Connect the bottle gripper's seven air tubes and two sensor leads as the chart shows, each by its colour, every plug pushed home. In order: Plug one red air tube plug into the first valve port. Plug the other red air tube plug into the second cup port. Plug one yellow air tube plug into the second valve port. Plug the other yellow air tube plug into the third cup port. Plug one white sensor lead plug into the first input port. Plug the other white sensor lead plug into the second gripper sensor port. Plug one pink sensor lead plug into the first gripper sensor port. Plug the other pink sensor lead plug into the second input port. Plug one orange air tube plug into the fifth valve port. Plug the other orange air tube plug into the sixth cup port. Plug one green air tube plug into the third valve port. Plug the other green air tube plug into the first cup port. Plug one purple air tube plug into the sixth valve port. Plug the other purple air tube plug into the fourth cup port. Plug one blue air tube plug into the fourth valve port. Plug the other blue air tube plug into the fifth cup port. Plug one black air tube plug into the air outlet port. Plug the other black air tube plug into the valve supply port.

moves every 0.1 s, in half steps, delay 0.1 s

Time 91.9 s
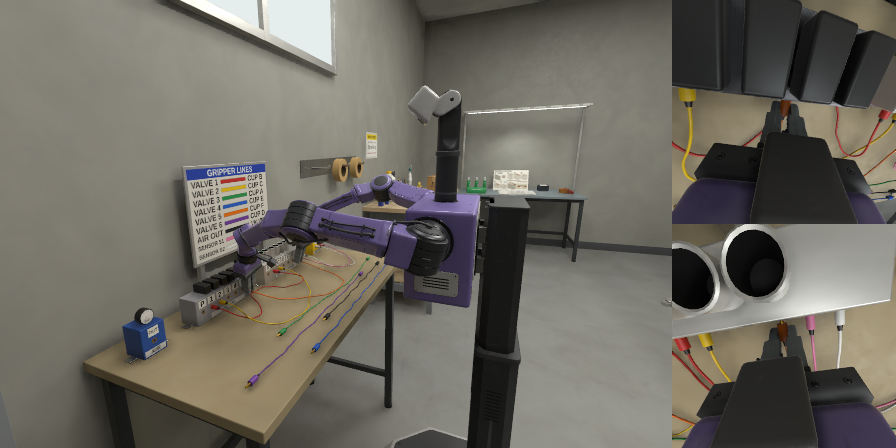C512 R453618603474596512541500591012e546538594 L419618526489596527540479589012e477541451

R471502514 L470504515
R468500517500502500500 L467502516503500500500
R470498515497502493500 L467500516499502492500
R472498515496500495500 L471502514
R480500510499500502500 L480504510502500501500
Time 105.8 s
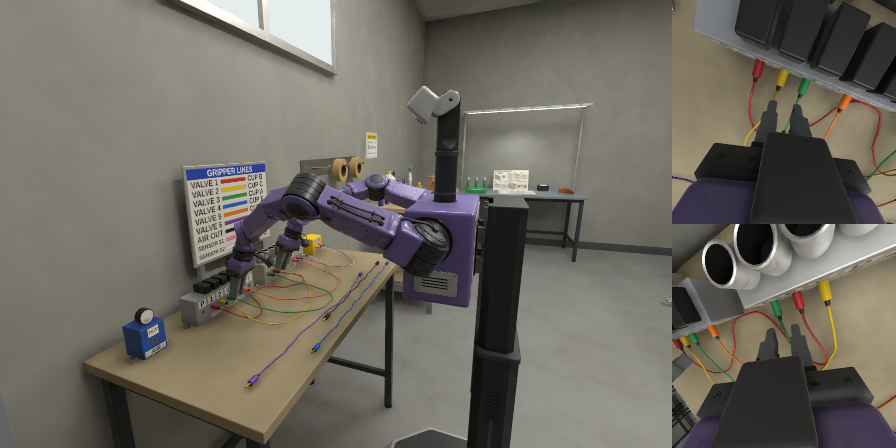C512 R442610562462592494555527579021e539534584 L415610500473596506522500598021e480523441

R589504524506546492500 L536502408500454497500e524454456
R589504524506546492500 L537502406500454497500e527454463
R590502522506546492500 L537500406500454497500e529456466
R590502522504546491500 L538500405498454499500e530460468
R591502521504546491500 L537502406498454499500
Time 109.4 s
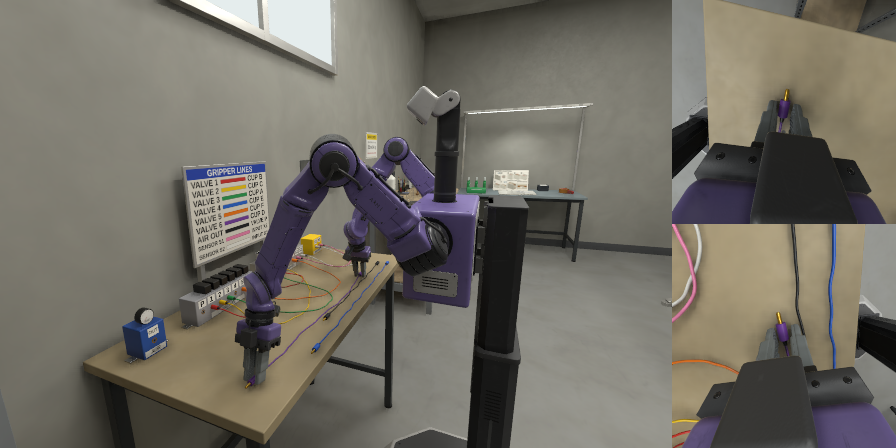C512 R522626578509597524593500463021e557500570 L448626418489597477409500542021e497502418

L500500500
R497500500500500500481 L500500500500500500481
hold
hold
L500500500
hold
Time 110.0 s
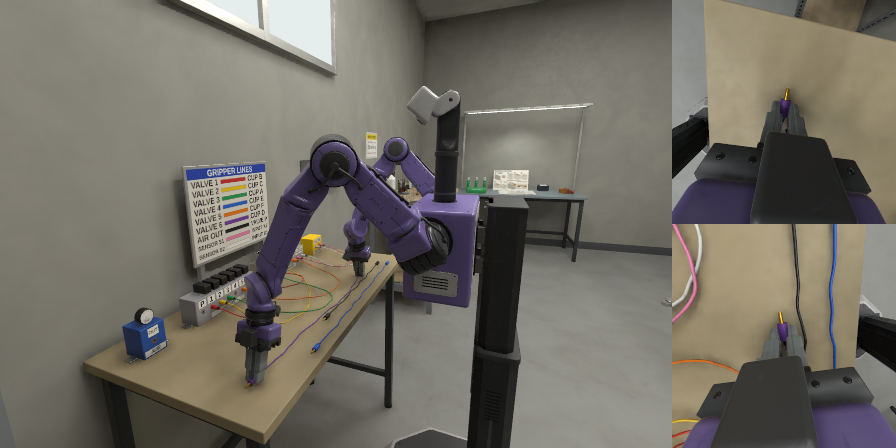C512 R521626578510597524593500463013e556500570 L448626418489597477409500542012e497502418

hold
R496480502500498500500 L497480505500502500500
R489458505500494500500 L492456514500504500500
R474432513500486500500 L483432534500512500500e535474486
R458422521500480500500 L473420555500520500500e531478488
R438422532500472500500 L460420577500530500500e521486495
R423428539500466500500 L450428594498536499500e505494506
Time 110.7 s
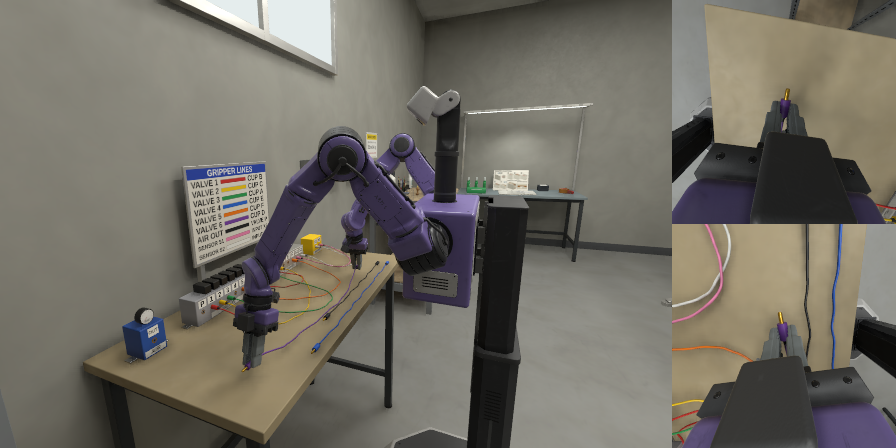C512 R517616580508597525595500470013e563496573 L446617423488597478412500547012e502498416

R415434543500464500500 L444434603498538499500e494502513
R413436543500464500500 L445436605500538500500e487506518
R414436545500462500500 L446436607502538501500e483508520
R417438541500462500500 L448438608502540501500e480510525
R420448534500460500500 L456448611502542501500e476514530
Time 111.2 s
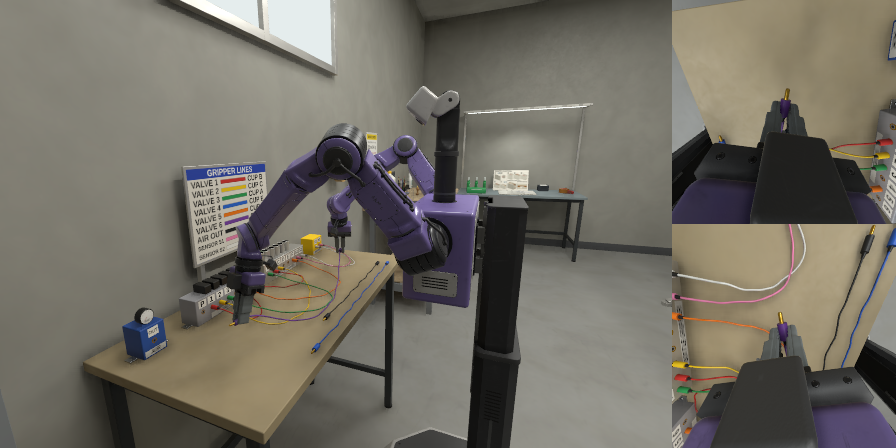C512 R501603588502597526600500494013e567499581 L435603443483597481426501568012e501498419

R421464525502458501500 L464464617503542502500e474516533
R427486509502458501500 L476484620505544503500
R434502497502458501500 L487502621507544505500
R440516484502456501500 L500518620509546504500
R443524479500456503500 L509526619509546504500e473526535
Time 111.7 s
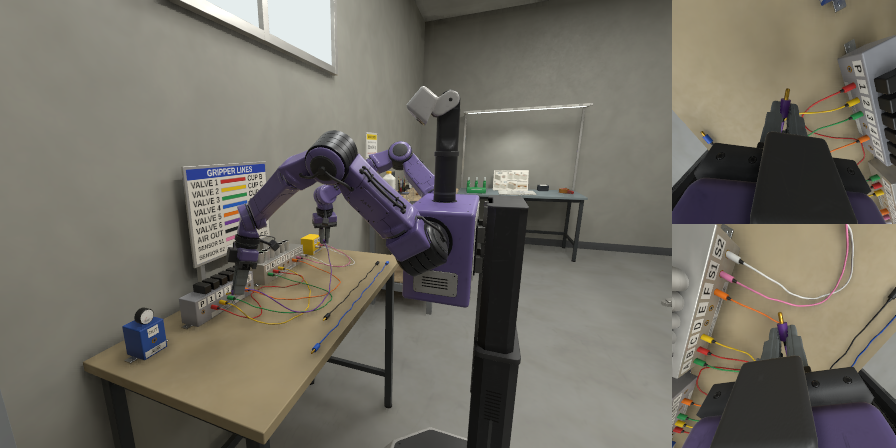C512 R483594594494597525596499528013e562505585 L427594471476597490455498589012e496502427

R449532476499456502500 L513532620510546503500e471530534
R448534473499458502500 L513534620510544503500e470534535
R448534473500456500500 L514536618510544503500e471538538
R448534473502456501500 L516536619512546504500
R450534474500456503500 L516536619512546501500
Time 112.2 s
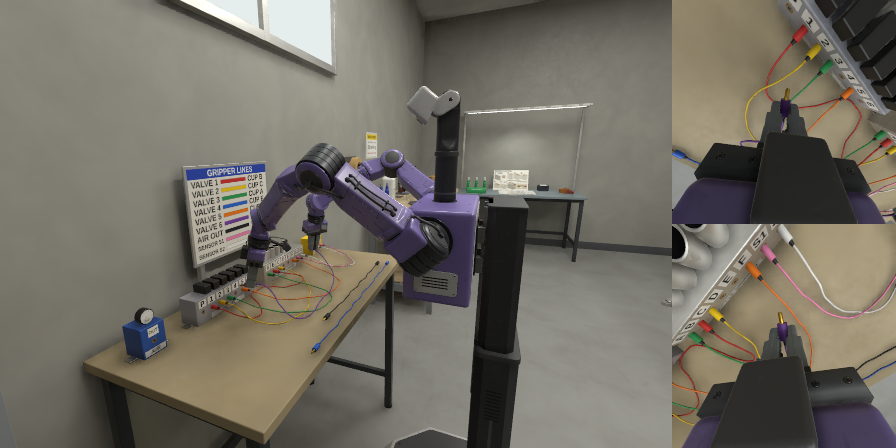C512 R470601588486597521581499558013e554513586 L429601497473596505488492599012e490508436

R451534472500458503500e470544508 L516536619512546501500
R450538477499458502500 L512540614510544500500
R448544483499458502500 L508546606510544500500
R447554494499458502500 L493554586511542498500
R449560506500462503500 L478560563511540498500
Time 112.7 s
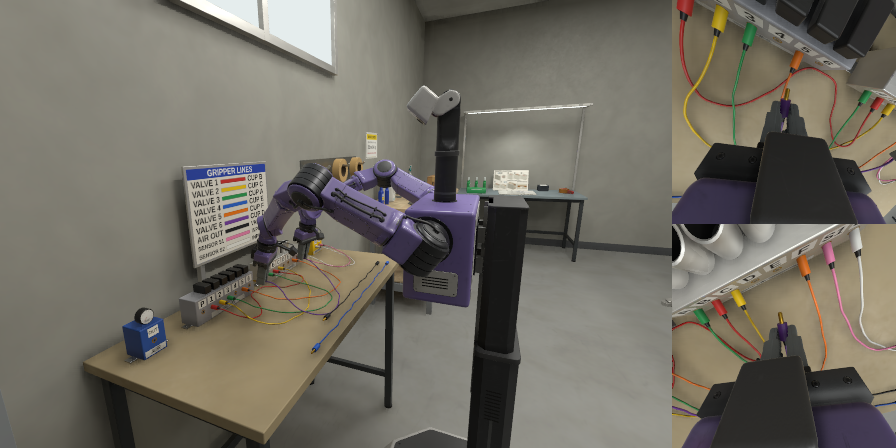C512 R459609583479597515558500581013e547523587 L432609523478595520522484596012e483520447

R456550510500472503500 L469550540508528499500e474580513
R466532513502484501500 L469534522504516501500
R480512508 L480514510
L492504504502502501500
R499498502
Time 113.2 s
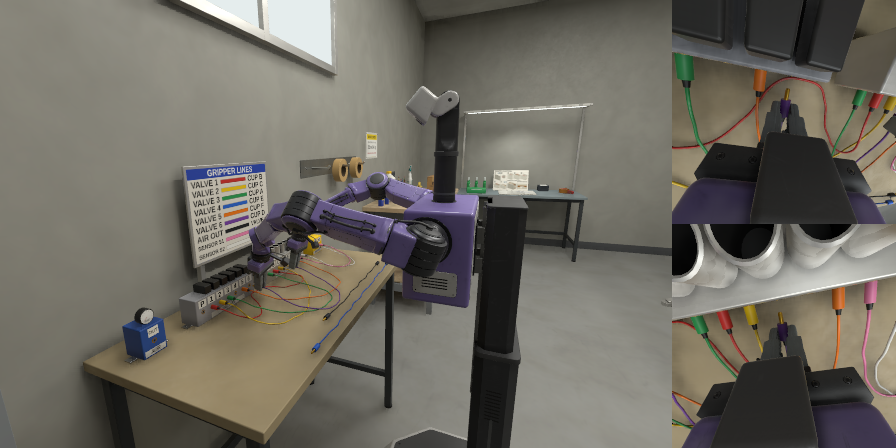C512 R450618585476596511541500591013e541534587 L427618532484594529540479589012e478535451

hold
hold
hold
hold
hold
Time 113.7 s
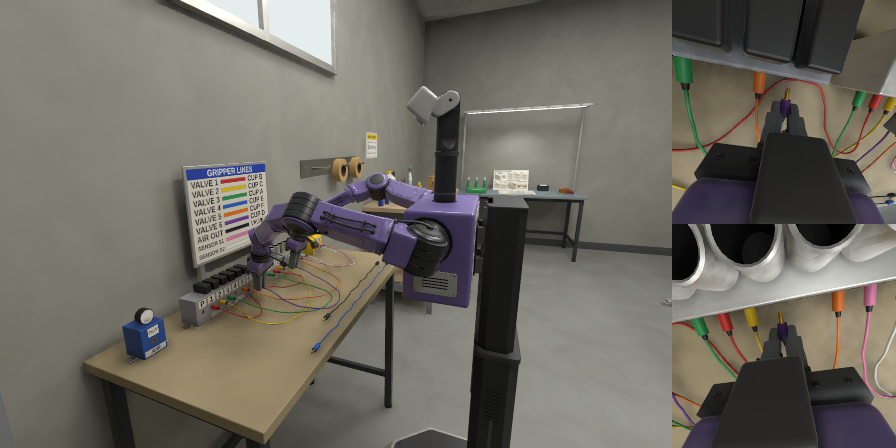C512 R450618585476596511541500591013e541534586 L427618533484594529540479589012e478535451

R490500503500498503500 L489500505500500503500
R480502508503498507500 L479500509503498507500
R473502510 L472502512
R472502512 L472502512
R475500511502500504500 L475502511502500504500
R475502511503500507500 L475500511503500507500
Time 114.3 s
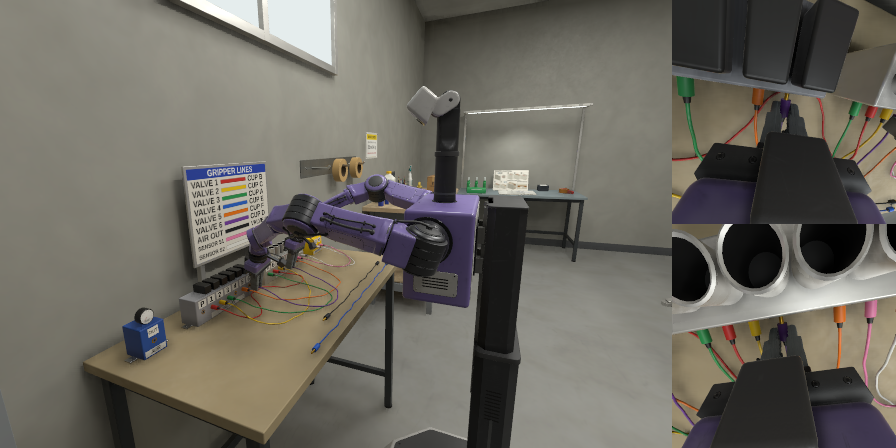C512 R446618586473596512541500591013e539536585 L423619534481593530540479589012e478537453

R471502514 L471500514
R468502514500502503500 L468500514500498503500
R468498514498502496500 L468498514499500494500
R471498514496500492500 L472498512497502490500
R476500513498500496500 L480500510499502494500
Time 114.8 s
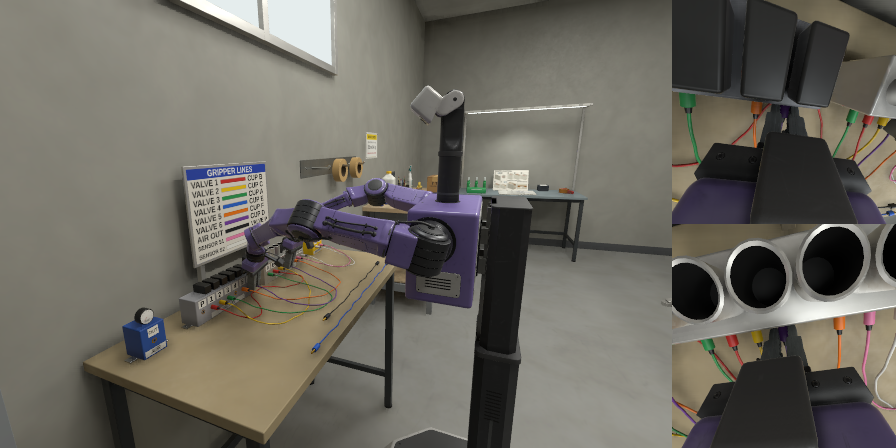C512 R444618587474596512541500591013e537541582 L420618535481594529540480589012e479542457

R481502509501500506500 L481502509504498505500
R489502505 L488502506
R497502500501500506500 L496502502505498503500
R500502500 L500500500
R501502498e508496513 L501500498
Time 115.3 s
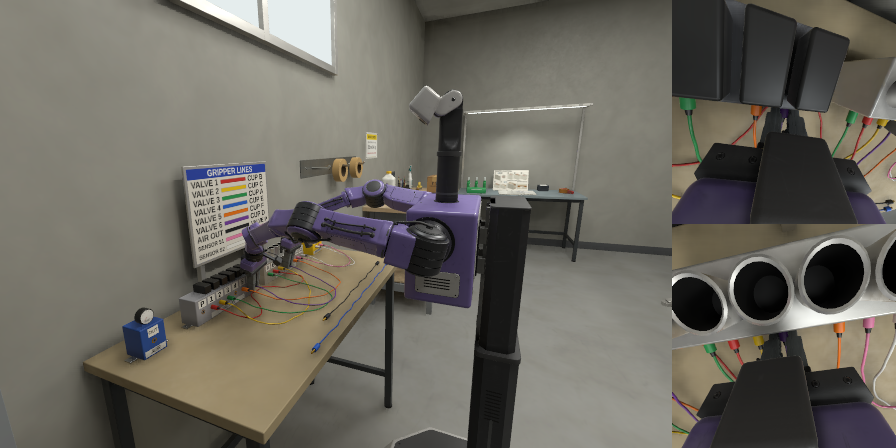C512 R443618588476596511541500591013e536541582 L420618535483594529540480589012e479542457

Re507502510 L501500498
R501500498
hold
hold
hold
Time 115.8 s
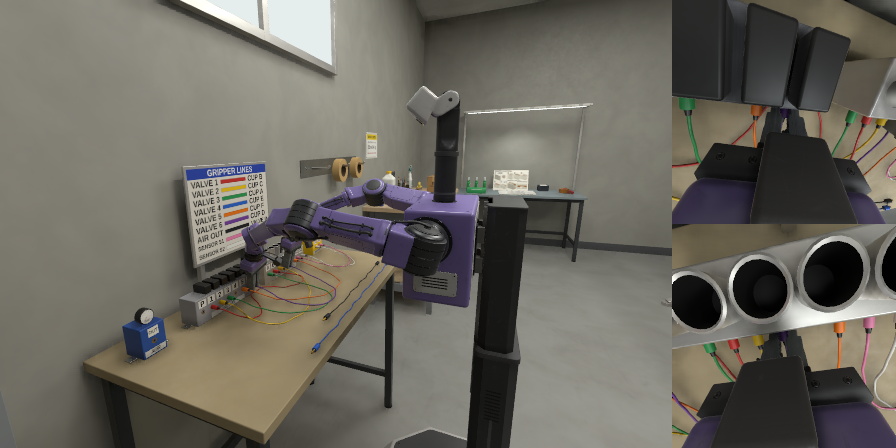C512 R443618588475596511541500591013e537540584 L420618535483594530540479589012e478540456

hold
R503500500498500499510 L501500498498500499510
R503500500498500499509 L503500500498500499509
hold
R500500500
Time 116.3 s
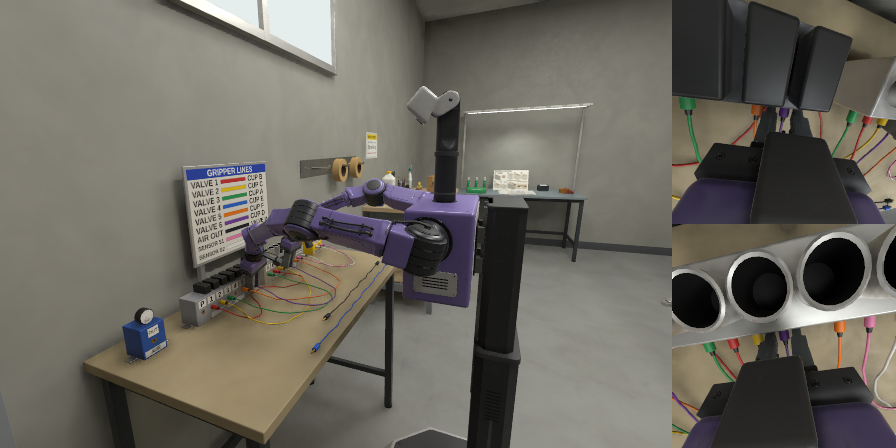C512 R444618587475596511541500591023e538540584 L420618535484594529540479589022e478541456

R504490498500502500500 L504488498500498500500
R512470494501506498500 L512470496499494502500
R534456497503514500500 L524456483497486500500e507446476
R564454504501526498500 L542452461494474501500e511424464
R588466514501536498500 L552464437492464501500
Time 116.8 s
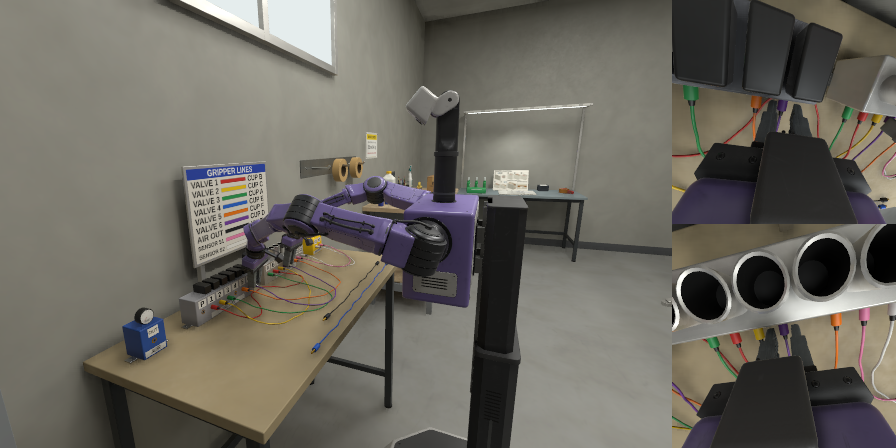C512 R446614587476596512544500590022e539536584 L422615535482594528537480591021e479536455

R603482521501542496500 L558480421490458500500
R609496526501544496500 L557496413490456500500
R611502527502546494500e558444519 L558502411490456497500
R611502527502546494500e557450516 L557502410490454497500
R612500526502546494500 L559502410490454497500
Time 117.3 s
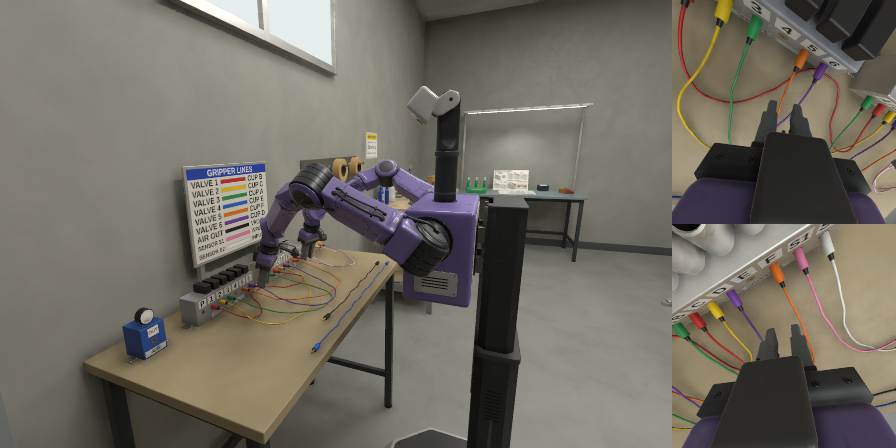C512 R467610591482596520569498573022e552520590 L434610519475595516508486599021e485516447

R612500526499546494500 L559502410490454497500
R612500526499546494500 L561502408489454495500e546446491
R612502526499546494500 L559500410489454495500e544452490
R611502527499546494500 L561500411489454495500e541456490
R612502526499546494500e558468505 L561500411489454495500e543460491
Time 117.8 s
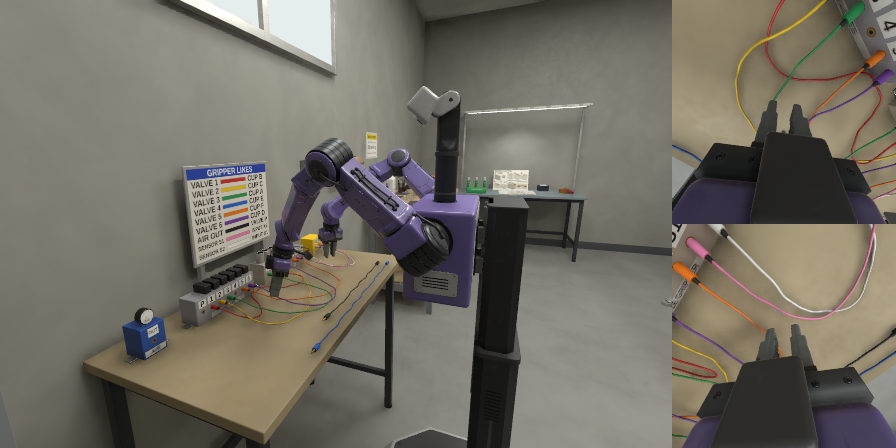C512 R491610597493597524589496545022e564510592 L447610499474597500474493596021e496503444

R612500526499546494500e558472505 L563502412492454494500
R612500526500546493500e558474502 L563502412493454493500
R610500525499546494500e559476500 L563502412493454493500
R610502525499546494500e558476497 L563502412491454491500
R611502523499546494500e562478495 L562502414491454491500
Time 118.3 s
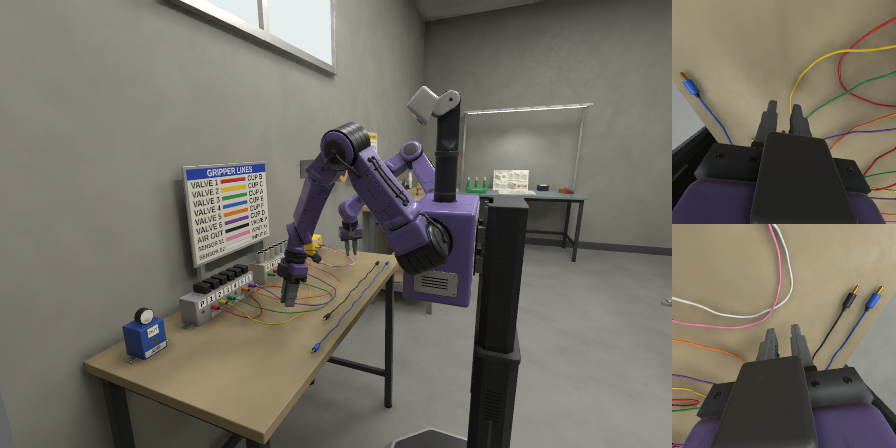C512 R516611603504597524599493512022e578504593 L461611480481597487442499582021e505495441

R611500523499546494500e562480492 L563500415493454490500
R611500523499546494500e563482491 L565500416494454491500
R607500522498546496500e561484490 L565500416495456489500
R603500521498544496500e558486487 L562500419495456489500
R589500517498538496500e539482479 L553500429496462492500
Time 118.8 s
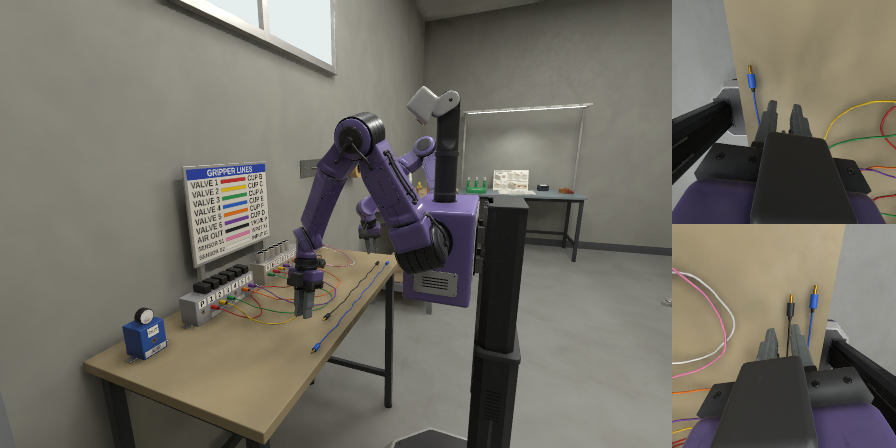C512 R540611608514597519597490478022e592499592 L475611461493597478418507557021e513490436

R567500513498528496500e509474467 L540500447497470493500
R542500510500518497500e488472465 L526502464498482496500
R523500506500510497500e484480474 L514502480498490496500
R510500503 L505502489498494499500
hold
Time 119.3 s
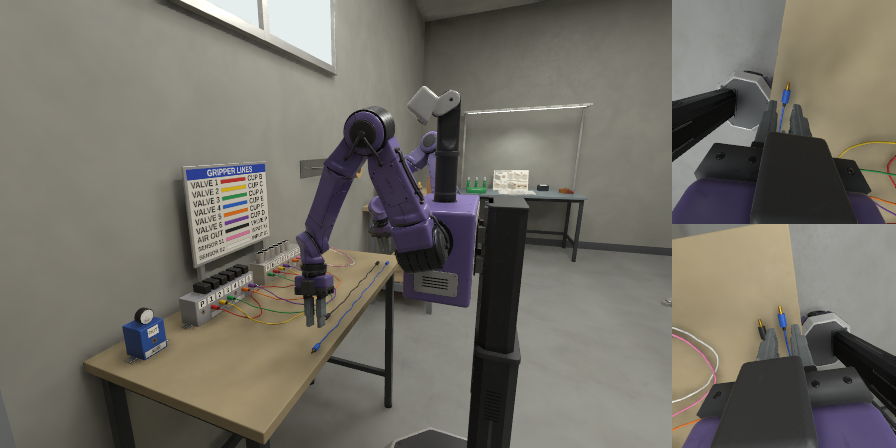C512 R554611611519597515590488459022e596495586 L483611449502597476409512539021e516488431

R503500502
hold
hold
L500500500
R500510500 L500510500500502500500
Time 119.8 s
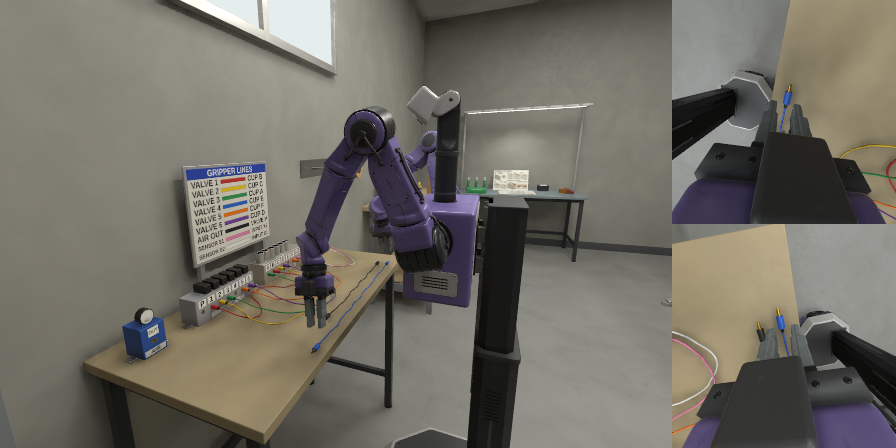C512 R554611611520597514590488458022e596494586 L483611449503597476408512537021e517488432

R500528500 L502526501
R501550498 L502550501500504500500
R500568500e455526529 L499568502
R500570500 L497570500
R500558500 L499556502
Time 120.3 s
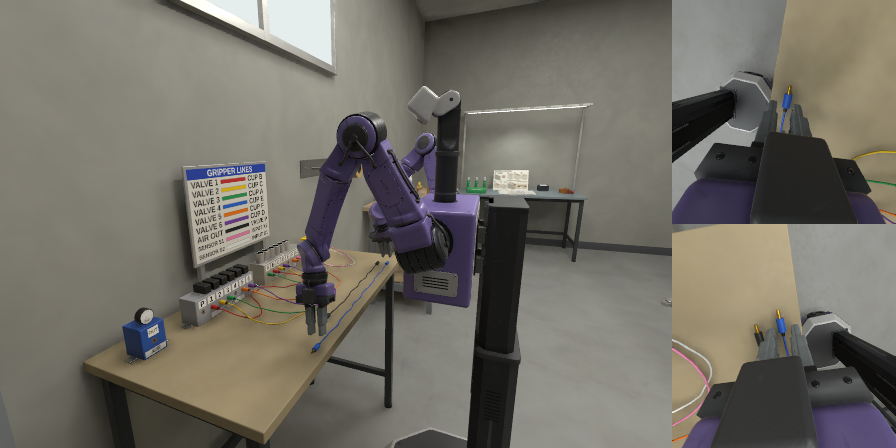C512 R555616611520597514590487458022e590497588 L484616449502597476409512539021e511490437

R500534500 L500534500
R501514498 L503516500
hold
hold
R500502500500500500497 L500500500500500500497
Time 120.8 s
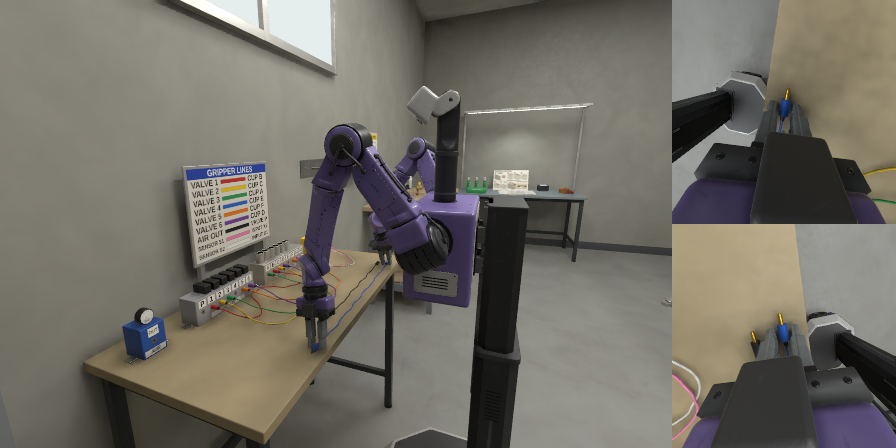C512 R555626611520597515590488458022e584500591 L483626449502597476409512539021e506494444

hold
R500502500500500500481 L500500500500500500482
hold
hold
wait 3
R496480499500496500500 L496478502500502500500
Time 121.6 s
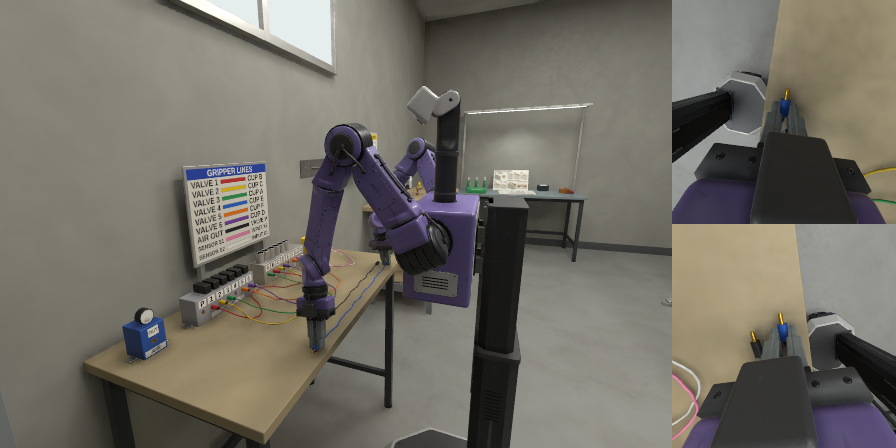C512 R554626611520597515590488458013e584500591 L483626449502597476409512539012e506494444

R486458500500494500500e531484490 L490456507500506500500e522480462
R463432503500486500500 L472432519500514500500e528476446
R440422504500478500500 L450422528500522500500
R414422510500470500500 L425424540498530499500
R395430513498466499500e487504501 L406432549500536497500
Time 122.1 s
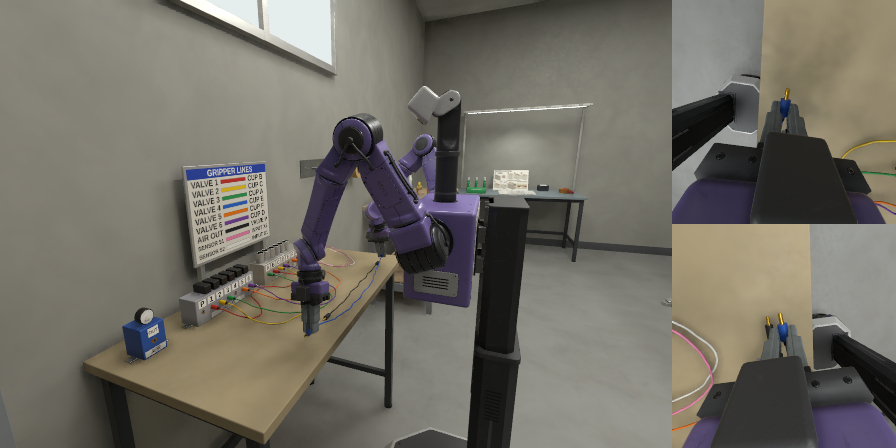C512 R549616611518597516593488465013e590498589 L479616452500597476412511546012e510491436

R384436518498462499500e474512509 L397438555500538497500
R381440519500460500500e467516511 L395438555500540500500
R382440517502460501500e460514508 L397438555500540503500
R385442514500460503500e454516506 L400442554500540503500
R386452505500458503500e449518506 L409454558502542501500
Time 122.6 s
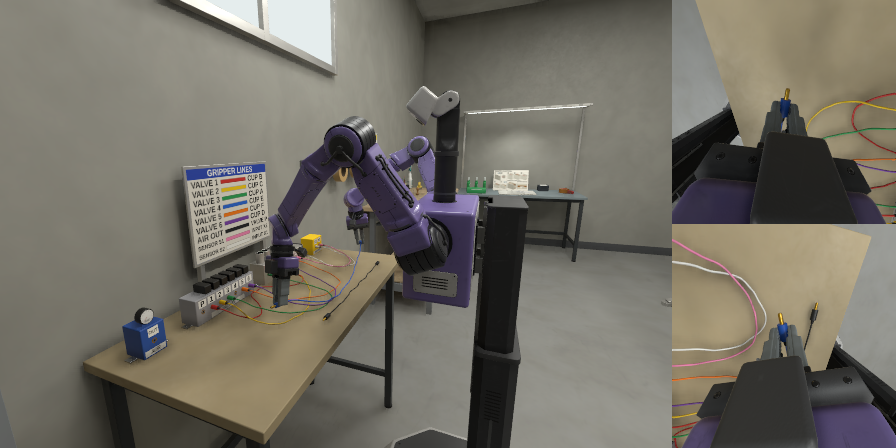C512 R522600615513597521599487496013e584499590 L455600465493597477431512571012e506493432

R389468494500456503500e448522504 L418470564502544501500
R395488482499454504500 L432488567503546502500
R402504472499454504500 L446502569503546502500
R409516462498456506500 L459514571505546503500
R414524456500456507500 L466524572505546503500e465536522
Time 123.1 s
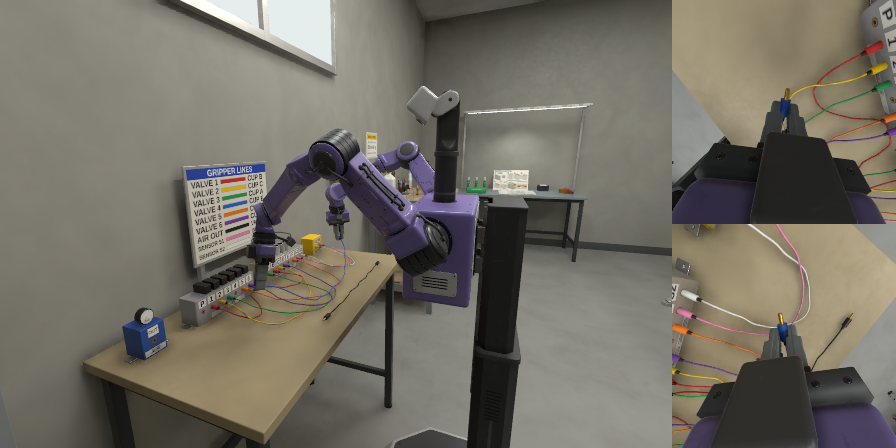C512 R498596612504597523595489529013e572504591 L439595479486597481458511590012e498500435

R416530452497456508500 L469530574507544505500e464538519
R417532451497454508500 L472532574508544503500
R418532449497454508500 L472532574508544503500
R420532450498454506500e453540501 L474532575506546502500
R418532449498456506500e451546500 L474532575506546502500
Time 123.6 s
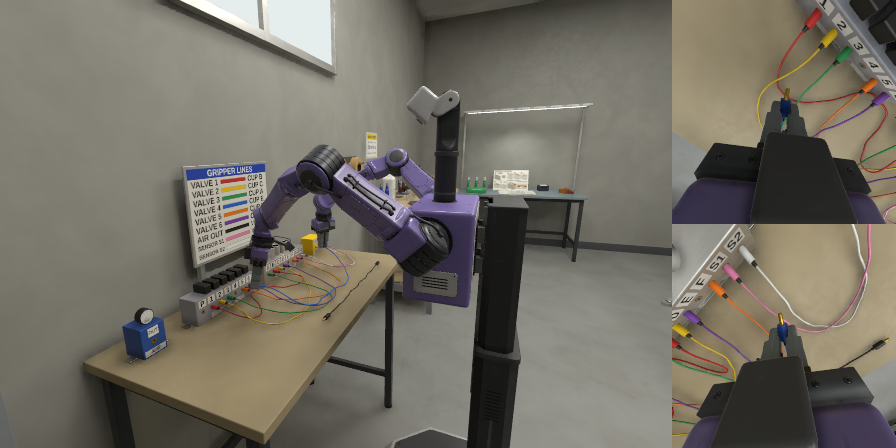C512 R480602601492597521580494560013e561511590 L432602495479597492491507599012e490508440

R419532452497456505500 L474532575507546500500
R419538455495454507500 L473536572507546500500
R423542463495454507500 L470542567507546500500
R432554478497456505500 L464554553507544500500
R442560498497462505500 L461560541507538500500
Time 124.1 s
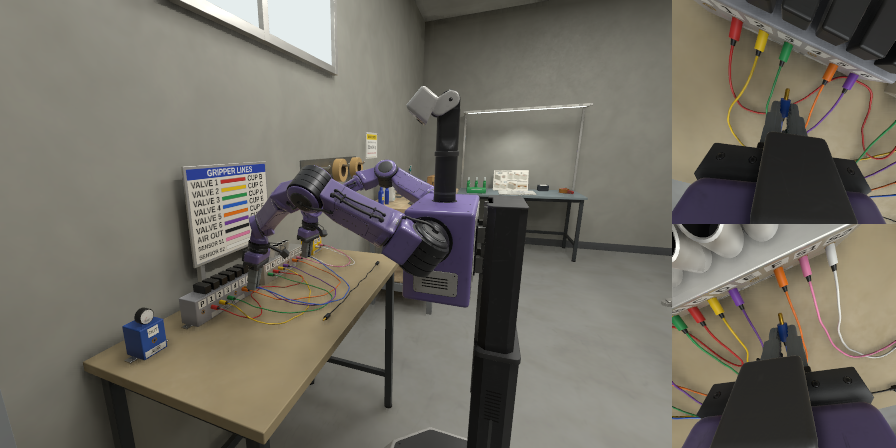C512 R462610592483598514555498584013e550522589 L426609510479598503526502597012e483519446

R453550511498472503500 L461550527504528501500
R465532514498484503500 L469532520
R480514508 L482514512502506501500
L494504505502502501500
R500500500
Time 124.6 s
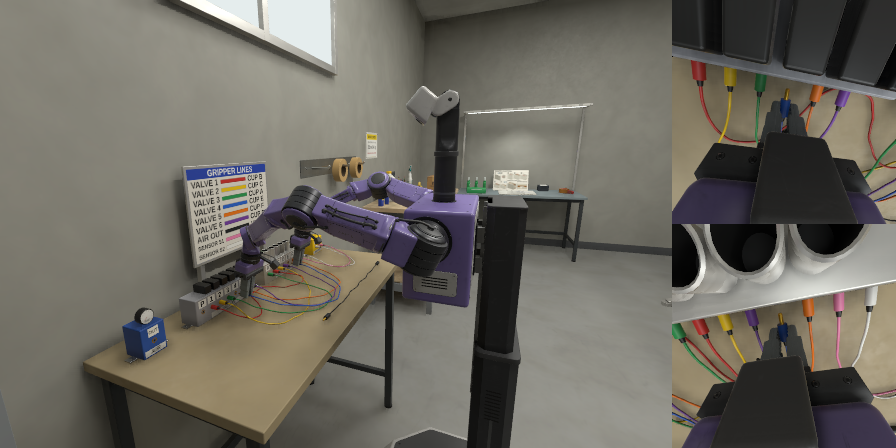C512 R454618593480598509541500591013e543533589 L419618515480598509541500591012e479531450

hold
hold
R488500506502500504500 L489502505500500503500
R479500509504500505500 L480502510504500505500
R472500512 L474502513
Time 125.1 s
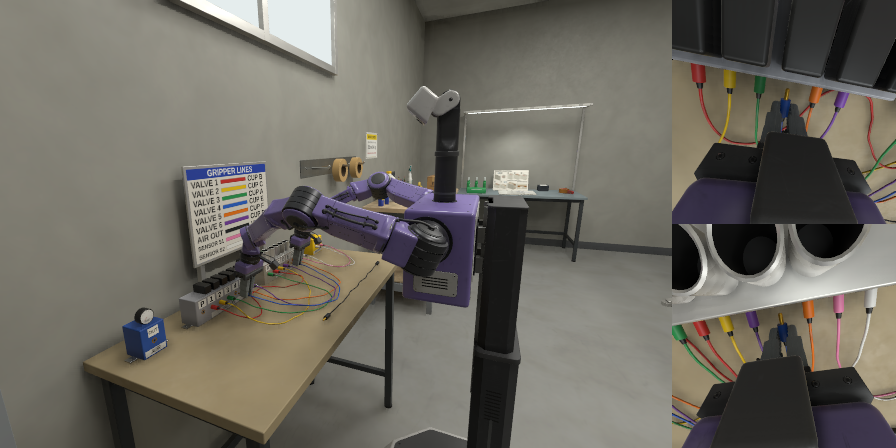C512 R453618594478597509541500591013e543534589 L418618516479597509541500591012e479532450

R472500512 L475502511502500504500
R475502511502500504500 L475500511502500504500e496524509
R475500511503500507500 L475500511503500507500
R474500513503500507500 L471498514503500507500
R470500515 L471498514502500504500
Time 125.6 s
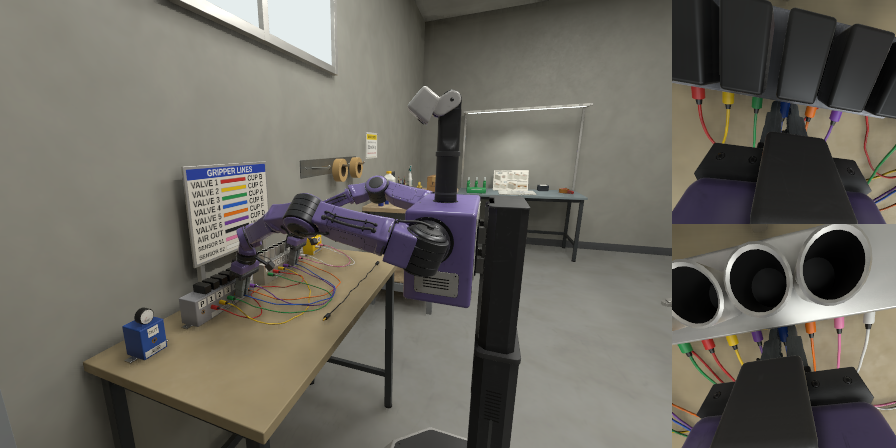C512 R448618595477597511541500591013e540538586 L414618518477597511541500591012e478537453

R470498515500500497500 L470496515498500496500
R471496514496500492500 L472494512496500492500
R479498509498500496500 L477496511500500497500
R481502509503500507500 L483500507504500508500
R489502505503500510500 L489500505506498509500
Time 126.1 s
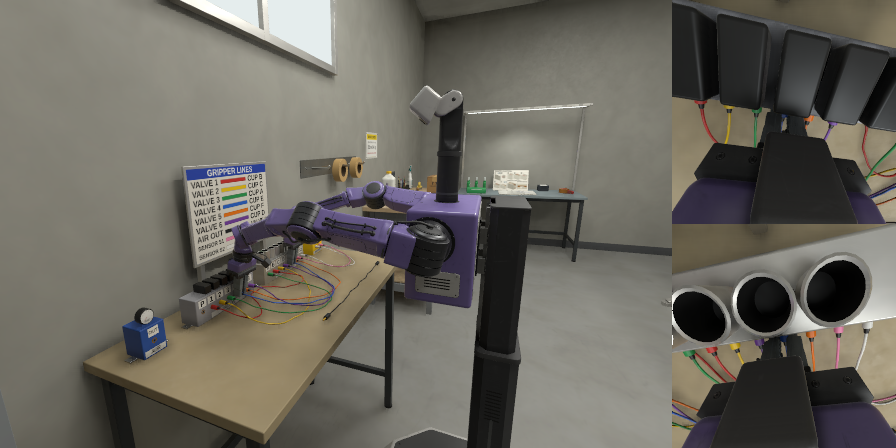C512 R447618596482598509540499591013e536543583 L412618518481598508541501591012e479543458

R496500502501500506500 L499498502504498505500
R500500500 L502498501502500501500
R503500500 L503498500
Re506498509
hold
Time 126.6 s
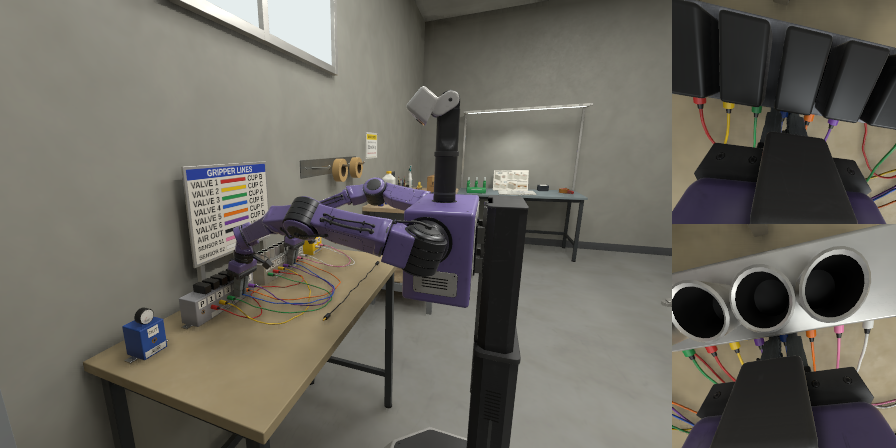C512 R447618596479597509541500591013e538539585 L412618518479597509541500591012e478539455

hold
hold
hold
L503498500
hold
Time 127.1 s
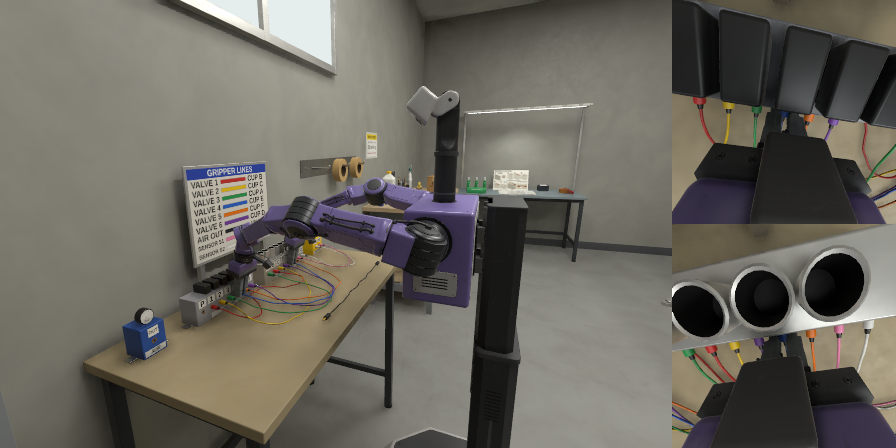C512 R447618596479597509541500591013e539539586 L412618518479597509541500591012e478538454

hold
R504500501
hold
hold
hold
R503498500500500500500
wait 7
R503498500500500500510 L503498500500500500510
R503498500500500500509 L503498500500500500509
hold
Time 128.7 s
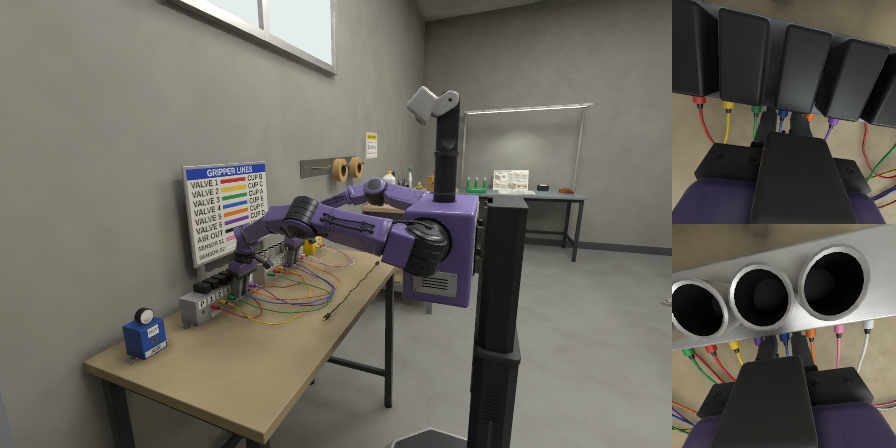C512 R447618596479597509540500591023e539539586 L413618518479597510541500591022e478538454

hold
R500496500 L501496498500498500500
R508480496500504500500 L509480494500494500500
R523464495500512500500 L520462490500490500500
R548458498500522500500 L539456483500480500500
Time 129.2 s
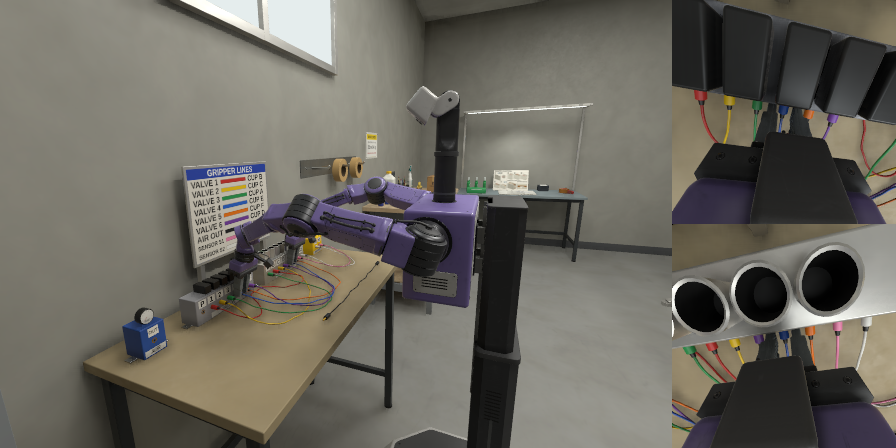C512 R448616596479597510542500591022e540538586 L413616518479597509539500592021e479537454

R571464504500532500500 L558462477500468500500
R586478510500540500500 L570478474500460500500
R593492515498544499500e557438523 L573490473500456500500e528434485
R594500516500544497500e555448519 L575500475500456500500
R595502518500544497500 L574502472500456500500
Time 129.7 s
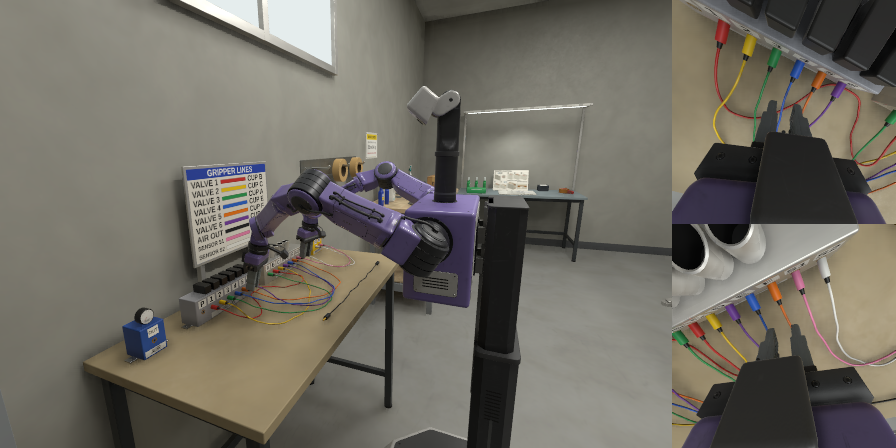C512 R464610597481597515564501577022e550524590 L426610513476597504515500599021e483522449

R595500518501544498500 L574502472498456499500
R596500517500544500500 L574500472498454499500
R596500517500544500500 L576500473498454499500
R596502517500544500500e548458498 L576502473500456500500e543456516
R595502518501544498500e547460496 L575502475499456502500e543460516
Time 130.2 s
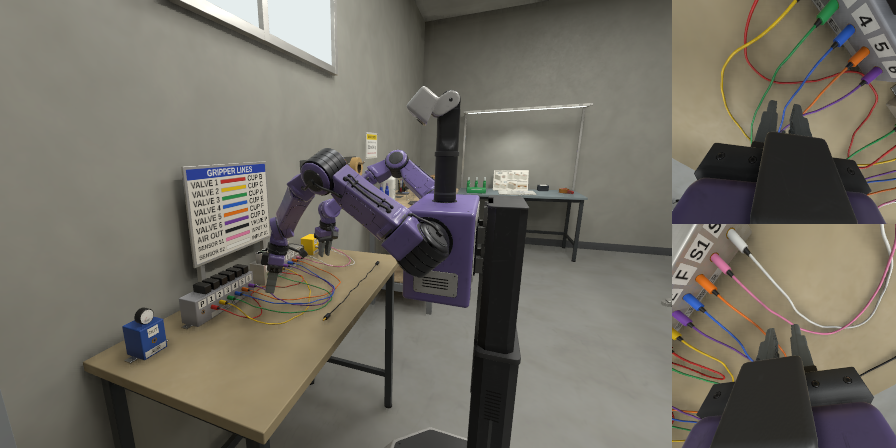C512 R485611601487597520586501552022e562512592 L443611507476597496480500598021e491510451

R596502517501544498500e545464493 L574502472499456502500
R596500517501544498500e543464489 L575500475498456499500
R596500517501544498500e542464486 L576500473498456499500
R596500517501546498500e542466486 L576500473498456499500
R594502516501544498500 L576502473500456500500
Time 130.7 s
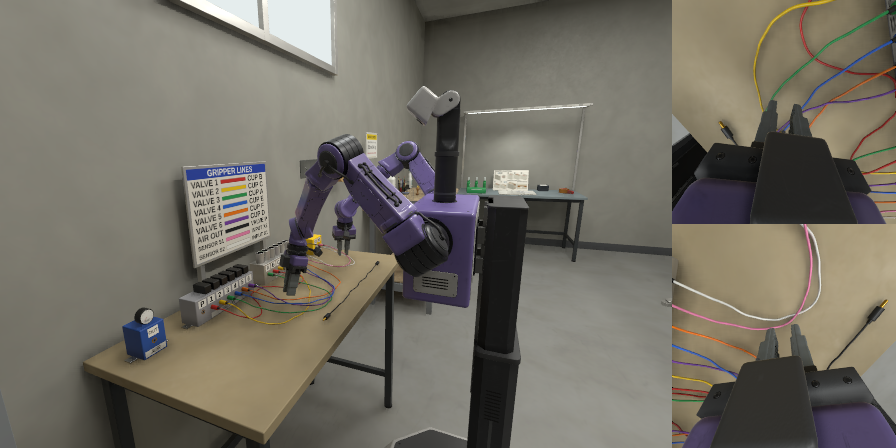C512 R506611605494597524598501521022e572504590 L460611501479597487449500586021e501501455

R596502517501544498500 L575502475500456500500
R596500517501544498500 L575500475500456500500
R596500517501546498500e540474482 L575500475498456499500
R594500516501544498500e539478483 L575500475498456499500
R590502515501542498500e536480484 L573502476498458499500
